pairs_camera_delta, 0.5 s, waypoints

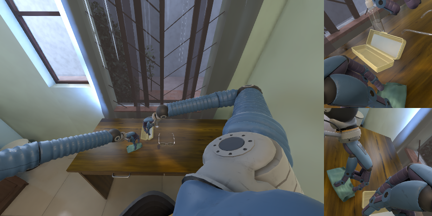R -103 185 808, -9 90 43, -81 -32 49, 0, tips 17 31 144, 15 56 142, 6 34 82, -9 32 70. L -203 295 871, 33 82 46, -26 55 -79, 26, tips 14 -11 144, 15 -69 142, 6 -35 78, -9 -31 71. Camera 767, 0 -81 -59

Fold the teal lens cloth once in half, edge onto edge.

R: position x=+0 y=+0 z=+0 thumb thumb_x=-2 thumb_y=-4 thumb_z=-1 index index_x=+0 index_y=+0 index_z=+0 middle middle_x=+0 middle_y=+0 middle_z=+0 ring ring_x=+0 ring_y=+0 ring_z=+0 | L: position x=-1 y=-9 z=-8 rotation rx=-0.1 ry=+0.0 rz=+0.0 grip=-8 thumb thumb_x=+0 thumb_y=-9 thumb_z=+1 index index_x=+1 index_y=+7 index_z=-1 middle middle_x=+0 middle_y=+1 middle_z=+0 ring ring_x=+0 ring_y=+0 ring_z=-2
